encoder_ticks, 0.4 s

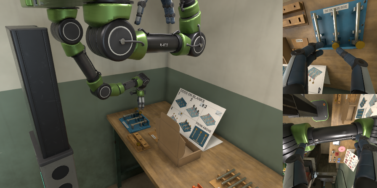R joints 0 78 130 0 112 0, 260 -218 1630, 0 0 -100, 100 0 0, 126, tips 0 -75 146, 12 74 147, -12 74 147. L joints 5 18 77 -26 -85 -118, 570 290 989, -15 -18 -97, 35 91 -22, 33, tips 0 25 145, 12 -25 147, -12 -24 147. Torso joints 835. Base. Camera -189 -737 1642, 55 74 -39, 80 -60 0
2044,2934,3532,2045,3322,2050,126,0,-75,146,12,74,147,-12,74,147,2105,2254,2920,1751,1077,705,33,0,25,145,12,-25,147,-12,-24,147,835,0,0,2048

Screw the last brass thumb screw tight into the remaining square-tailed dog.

2043,2936,3534,2044,3319,2050,126,0,-75,146,12,74,147,-12,74,147,2023,2188,3021,1722,764,1306,33,0,24,145,12,-25,147,-12,-25,146,835,0,0,2048
